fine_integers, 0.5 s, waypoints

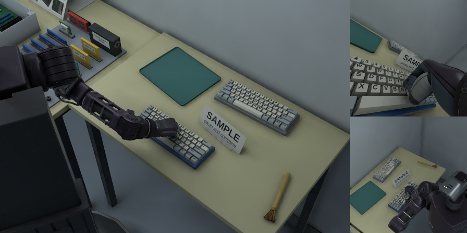R 60 -464 44, 8 -34 -94, -6 -94 33, 0, tips 18 37 67, 14 40 104, 5 37 63, -9 33 55, -19 33 50. Base. Camera -845 -168 1260, 61 -21 -76, -35 -94 -2
5980,-46379,4351,27946,-589,1254,0,1781,3718,6750,1446,4023,10433,514,3656,6252,-872,3340,5548,-1880,3288,4984,0,0,0

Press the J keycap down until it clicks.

7593,-45662,4437,28085,-572,1246,0,1762,3777,6746,1515,3897,10396,524,3658,6329,-875,3340,5539,-1875,3294,4983,-2,-19,-1
